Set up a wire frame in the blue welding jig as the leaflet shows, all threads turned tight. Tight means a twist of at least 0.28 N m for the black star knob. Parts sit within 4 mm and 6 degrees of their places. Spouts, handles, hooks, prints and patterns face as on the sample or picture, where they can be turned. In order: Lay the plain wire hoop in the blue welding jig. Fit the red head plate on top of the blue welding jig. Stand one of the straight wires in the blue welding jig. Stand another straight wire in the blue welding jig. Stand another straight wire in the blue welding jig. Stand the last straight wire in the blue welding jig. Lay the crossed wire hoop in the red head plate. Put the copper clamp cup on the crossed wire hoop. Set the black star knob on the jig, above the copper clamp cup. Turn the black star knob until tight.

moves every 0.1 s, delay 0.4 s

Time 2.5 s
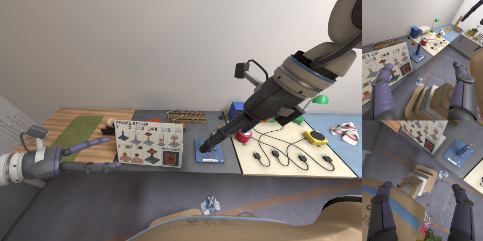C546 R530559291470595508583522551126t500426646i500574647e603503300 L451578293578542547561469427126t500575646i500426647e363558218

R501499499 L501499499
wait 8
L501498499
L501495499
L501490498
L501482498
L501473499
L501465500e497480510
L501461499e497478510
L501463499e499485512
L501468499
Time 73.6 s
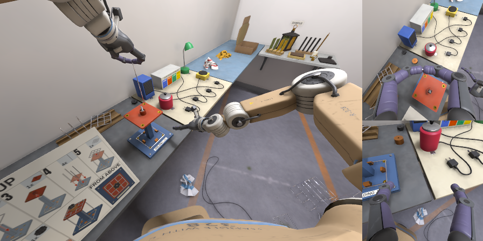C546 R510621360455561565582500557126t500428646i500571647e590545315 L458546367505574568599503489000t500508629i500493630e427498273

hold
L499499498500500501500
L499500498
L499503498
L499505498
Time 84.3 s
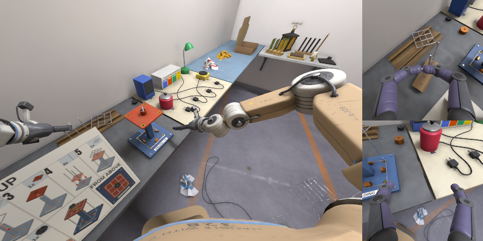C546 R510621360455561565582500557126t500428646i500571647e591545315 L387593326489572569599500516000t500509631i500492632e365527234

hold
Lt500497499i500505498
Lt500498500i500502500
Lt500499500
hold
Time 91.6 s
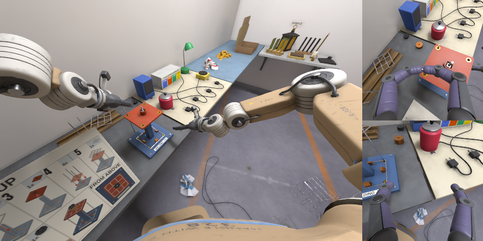C546 R510621360455561565582500557126t500428646i500571647e591545315 L444581348505570571599505489000t500509630i500492631e397512270

hold
hold
hold
hold
hold
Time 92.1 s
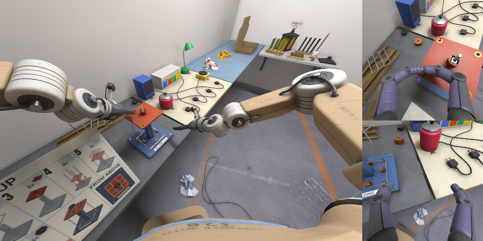C546 R510621360455561565582500557126t500428646i500571647e591545315 L444589348505570571599505489000t500509630i500492631e398516272

hold
hold
L500500499
L500502499
L500504499
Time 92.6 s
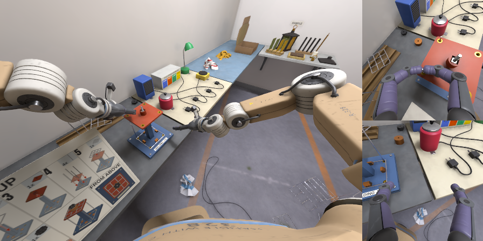C546 R510621360455561565582500557126t500428646i500571647e591545315 L444589348505570571599505489000t500509630i500492631e398515272

L500504499
L500504498
L500504498
L500504498
L500503499t500498499
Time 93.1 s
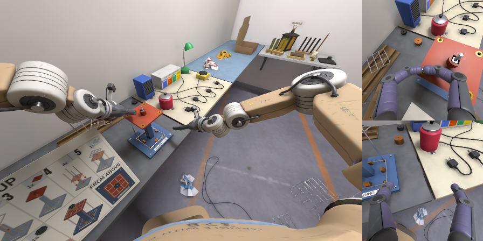C546 R510621360455561565582500557126t500428646i500571647e590545315 L444590348505570571599505489000t500509630i500492631e398516272

Lt500499499i500501499
Lt500501500i500499500
Lt500503500i500497500
Lt500505500i500495500
Lt500507500i500493499
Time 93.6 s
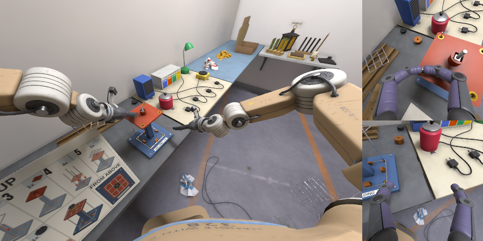C546 R510621360455561565582500557126t500428646i500571647e591545315 L444593348505570571599505489000t500509630i500492631e398518273

Lt500504500i500495500
hold
hold
hold
L500494498
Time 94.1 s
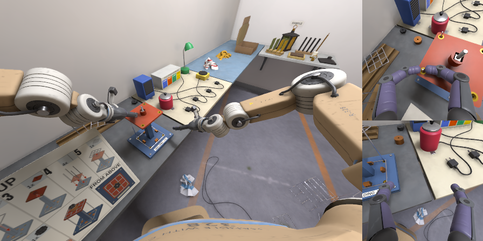C546 R510621360455561565582500557126t500428646i500571647e591545315 L444593348505570571599505489009t500514630i500488631e398518273

L498490498
L491484496500499499500
L482481493500497499500
L471482490500496499500
L462486488499494499500
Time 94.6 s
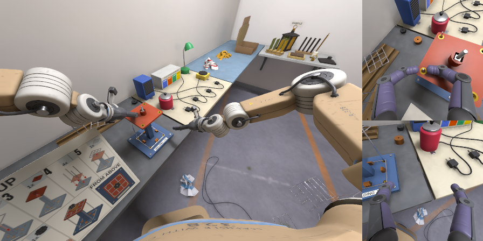C546 R510621360455561565582500557126t500428646i500571647e591545315 L444592348505570571599505489014t500516630i500485631e398518273

L455491487499493499500
L452497486500493499500
L450499486500493499500
L450499485499493499500e476505471
L452499485499493499500
